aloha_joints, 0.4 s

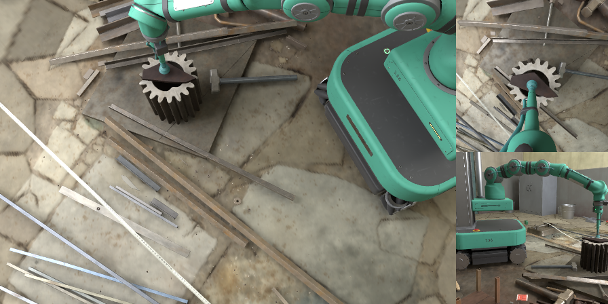R joints 35 76 6 34 -20 71 -142, 693 -444 237, 5 -3 -100, -100 4 -5, 40. Torso joints 91. Camera 768 246 1481, -10 -28 -95, -90 44 -4
[0.612, 1.326, 0.110, 0.594, -0.341, 1.236, -2.480, 1.00, 0.091]

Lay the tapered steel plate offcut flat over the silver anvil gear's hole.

[0.612, 1.020, 0.319, 0.854, -0.222, 0.854, -2.363, 1.00, 0.091]
